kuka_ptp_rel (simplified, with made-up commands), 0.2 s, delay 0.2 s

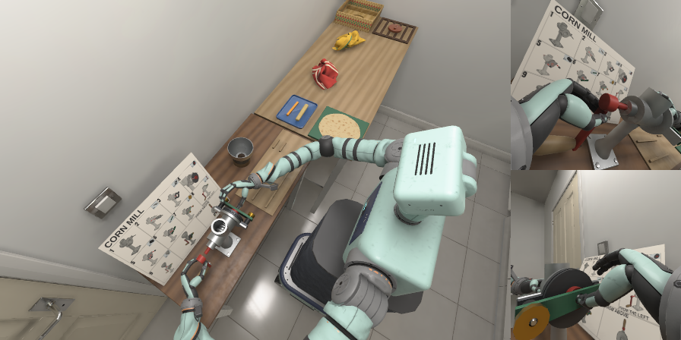R joints 56 21 -57 86 33 1 68, 494 163 191, -6 94 -33, 75 26 60, 52, tips 13 7 104, 18 72 105, 3 72 105. L joints 19 82 -37 83 -10 57 135, 470 374 147, 2 -99 -17, -100 -2 1, 12, tips 12 -27 104, 16 -52 105, 3 -52 106. Torso joints 296. Base. Camera 244 391 982, 27 -43 -86, -85 -53 0

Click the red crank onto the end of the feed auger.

R: GRIP(37.3)
L: PTP_REL {A1 -0.14, A2 -0.36, A3 0.38, A4 0.21, A5 0.13, A6 -0.18, A7 -0.90}
L: GRIP(0.0)
